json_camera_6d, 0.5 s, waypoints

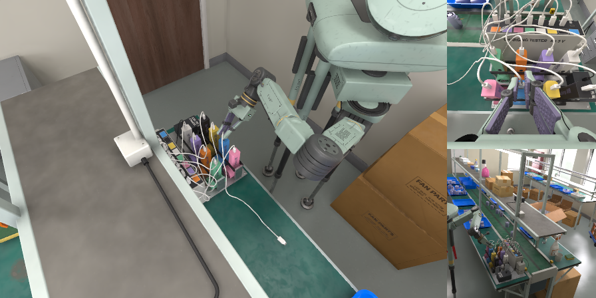R 4 -63 918, -55 74 38, -60 -67 44, 11. Base. Camera 928, 0 -57 -82
{"arm": {"position": [0.004, -0.063, 0.918], "rotation": [-0.583, -0.018, -0.812, -0.595, -0.671, 0.442], "gripper": 0.011}, "base": [0.000, 0.000, 0.000]}

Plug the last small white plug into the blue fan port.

{"arm": {"position": [0.004, -0.061, 0.922], "rotation": [-0.590, 0.002, -0.808, -0.598, -0.673, 0.436], "gripper": 0.000}, "base": [0.000, 0.000, 0.000]}
